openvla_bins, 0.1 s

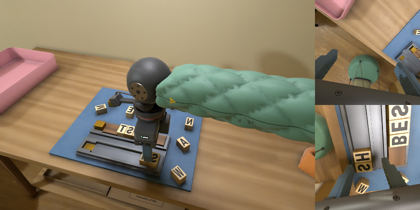R -19 109 524, -2 75 66, 17 -65 74, 54. L -437 -147 432, -1 75 66, 99 -9 12, 110. Camera 1305, 1 -75 -66

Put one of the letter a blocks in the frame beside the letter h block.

142 124 134 128 107 108 124 128 128 128 128 128 128 255
